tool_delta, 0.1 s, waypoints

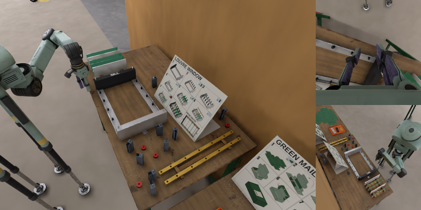R -430 750 867, 0 100 0, -74 0 67, 42. Base. Camera 871, 0 72 69, 100 0 0

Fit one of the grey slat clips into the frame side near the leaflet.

R500500500500500500500 B516481484
